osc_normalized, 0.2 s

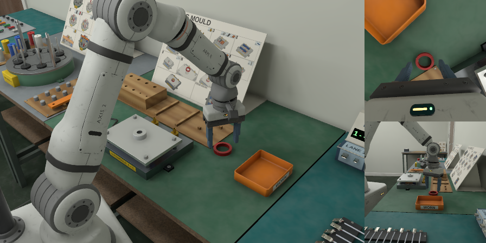R 543 85 41, 0 0 -100, -95 30 1, 70. Camera -23 -626 729, 43 71 -56, 84 -54 -4

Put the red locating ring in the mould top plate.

[-0.003, -0.003, -0.023, 0.000, 0.000, 0.000, -0.27]
